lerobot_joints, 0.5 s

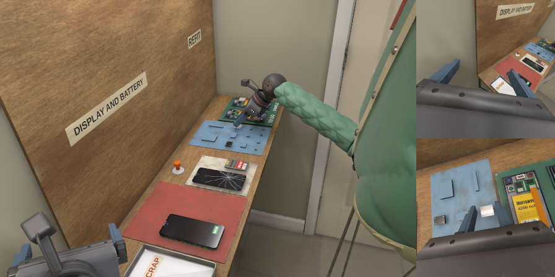R joints -11 12 32 107 37 -69 146, 574 -595 28, 64 6 -77, 9 -100 0, 41. L joints -17 9 13 140 56 -68 136, 534 234 283, 71 -59 -38, -67 -73 -13, 110. Torso joints 930. Base. Camera 192 428 665, 38 -75 -55, -91 -42 -6
{"right_j1.pos": -10.7, "right_j2.pos": 11.6, "right_j3.pos": 32.5, "right_j4.pos": 106.9, "right_j5.pos": 37.3, "right_j6.pos": -69.4, "right_j7.pos": 146.4, "right_grip.pos": 37, "left_j1.pos": -17.0, "left_j2.pos": 9.3, "left_j3.pos": 13.0, "left_j4.pos": 140.0, "left_j5.pos": 55.7, "left_j6.pos": -68.4, "left_j7.pos": 136.4, "left_grip.pos": 100, "t1.pos": 930.2, "forward.pos": 0.0, "left.pos": 0.0, "turn_left.pos": 0.0}

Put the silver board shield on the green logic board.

{"right_j1.pos": -10.7, "right_j2.pos": 11.3, "right_j3.pos": 32.4, "right_j4.pos": 105.9, "right_j5.pos": 37.3, "right_j6.pos": -68.5, "right_j7.pos": 145.7, "right_grip.pos": 37, "left_j1.pos": -17.0, "left_j2.pos": 9.3, "left_j3.pos": 13.0, "left_j4.pos": 140.0, "left_j5.pos": 55.7, "left_j6.pos": -68.3, "left_j7.pos": 136.4, "left_grip.pos": 100, "t1.pos": 930.2, "forward.pos": 0.0, "left.pos": 0.1, "turn_left.pos": 0.0}
